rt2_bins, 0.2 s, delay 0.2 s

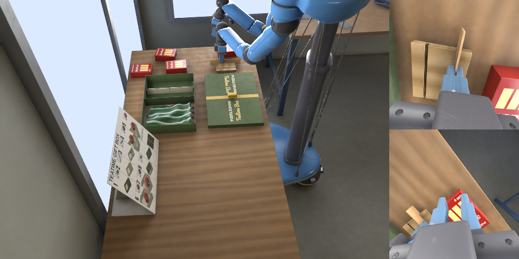R 495 -305 142, 20 -5 -98, -20 -98 0, 24. L 425 -175 40, 0 0 -100, 28 -96 0, 2. Base. Camera 71 1575 1397, 20 -63 -75, -97 -26 -4

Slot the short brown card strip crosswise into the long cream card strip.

0 128 128 128 128 128 128 190 128 129 152 128 128 130 255 128 128 128
